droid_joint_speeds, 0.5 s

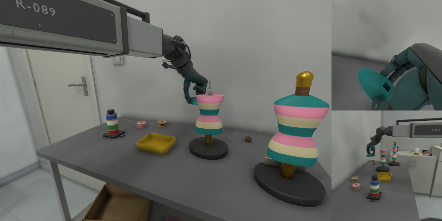R joints 15 87 110 -14 -53 23, 720 -198 972, 0 -1 -100, 84 -54 0, 34, tips 15 20 122, 24 70 122, 6 67 123, -8 29 64, -17 31 57. Torso joints 699. Base. Camera 87 -364 1094, 87 42 -25, 42 -90 -4

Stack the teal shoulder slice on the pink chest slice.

[0.25, 0.19, 0.001, 0.70, -0.14, -1.18, 0.79, 0.000, 0.000, 0.000, 0.000, 0.000, 0.000, 0.000, 0.000, 0.000, 0.000, 0.000, 0.000, 0.000, 0.000, 0.000, 0.000, 0.000, 0.000, 0.000]
